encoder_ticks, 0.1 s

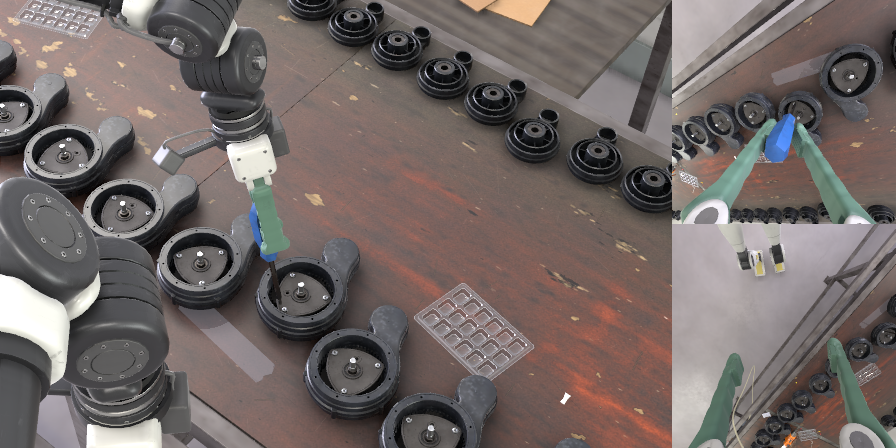R joints 156 -9 -92 87 -83 39 -172, 425 86 406, 0 0 -100, 0 100 0, 124. L joints -28 113 44 95 -61 17 127, 559 526 189, 18 -18 -97, -13 97 -21, 23. Torso joints 465. Camera 503 -343 1241, 10 64 -77, 99 -12 3
3826,1944,999,3036,1107,2495,91,124,1729,3339,2548,3131,1349,2241,3494,23,465

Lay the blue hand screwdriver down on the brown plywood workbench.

3826,1945,999,3037,1107,2495,91,124,1712,3339,2569,3126,1347,2221,3729,0,465
